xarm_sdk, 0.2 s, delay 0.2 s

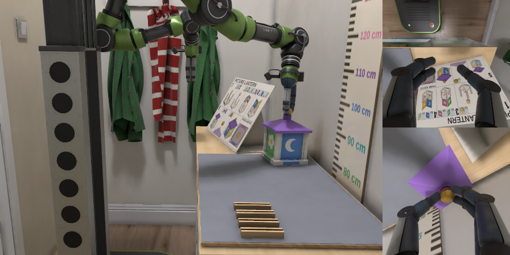R 606 18 199, 6 13 -99, 38 91 15, 19, tips 0 -18 144, 12 17 145, -12 19 146. L 271 304 280, 1 0 -100, 9 100 0, 41, tips 0 30 145, 12 -28 147, -12 -28 146. Base. Camera 277 -1116 395, 0 97 -23, 100 1 1
right.set_servo_cartesian([606.3, 18.2, 198.9, 171.6, 0.5, 157.5])
right.set_gripper_position(125)
right.move_thumb(0.0, -17.6, 143.5)
right.move_index(11.5, 17.1, 145.1)
right.move_middle(-11.5, 18.9, 145.5)
left.set_servo_cartesian([271.4, 304.1, 280.0, 179.9, 0.5, 174.6])
left.set_gripper_position(276)
left.move_thumb(0.0, 29.7, 145.2)
left.move_index(11.5, -28.4, 146.6)
left.move_middle(-11.5, -28.1, 146.5)
base.move(0.0, 0.0, 0.0)

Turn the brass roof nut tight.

right.set_servo_cartesian([604.2, 19.3, 193.8, 171.9, 0.3, 100.1])
right.set_gripper_position(23)
right.move_thumb(0.0, 5.4, 132.8)
right.move_index(11.5, -1.5, 138.1)
right.move_middle(-11.5, -1.9, 137.4)
left.set_servo_cartesian([272.4, 304.6, 279.7, 179.9, 0.4, 174.6])
left.set_gripper_position(275)
left.move_thumb(0.0, 29.0, 145.4)
left.move_index(11.5, -28.9, 146.6)
left.move_middle(-11.5, -28.2, 146.5)
base.move(0.1, -0.1, 0.0)
